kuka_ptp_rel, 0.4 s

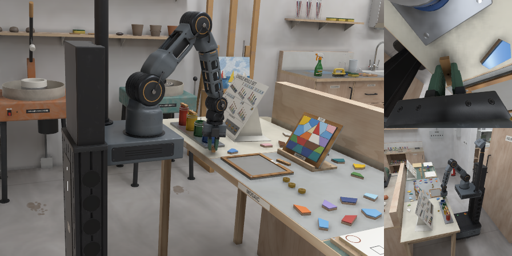R joints -9 35 129 0 16 -60, 388 54 879, -1 0 -100, 94 -35 -1, 15. Torso joints 583. Base. Camera -442 -1441 1426, 42 87 -27, 90 -42 5

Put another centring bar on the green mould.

PTP_REL {A1 -5.95, A2 -8.40, A3 -2.06, A4 -0.15, A5 10.30, A6 1.91}
GRIP(0.2)
